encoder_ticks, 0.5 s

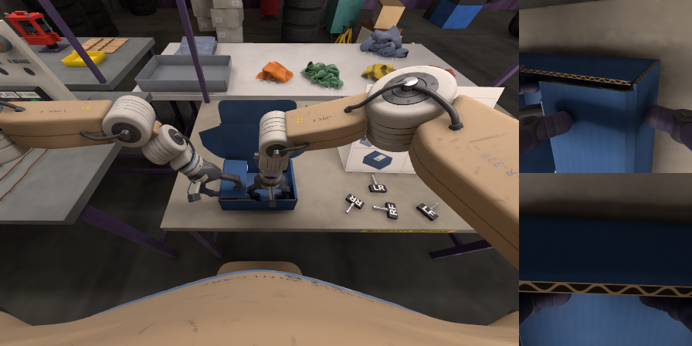R joints 92 -9 -117 78 -62 2 88, 376 -27 3, 7 2 -100, -1 100 2, 50, tips 0 -34 131, 0 33 132. L joints 88 34 -101 110 -53 0 74, 355 98 70, 0 -46 -89, 0 89 -46, 53, tips 0 37 135, 0 -32 131. Torso joints 492. Base. Head 0 55. Camera 93 2 551, 57 0 -82, 0 -100 0
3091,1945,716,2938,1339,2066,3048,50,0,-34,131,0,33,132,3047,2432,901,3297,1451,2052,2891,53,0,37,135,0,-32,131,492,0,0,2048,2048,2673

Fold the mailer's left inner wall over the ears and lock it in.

3081,1943,710,2932,1345,2061,3046,54,0,-35,133,0,36,134,3070,2307,865,3238,1350,2020,2965,39,0,30,131,0,-24,128,492,0,0,2048,2048,2673
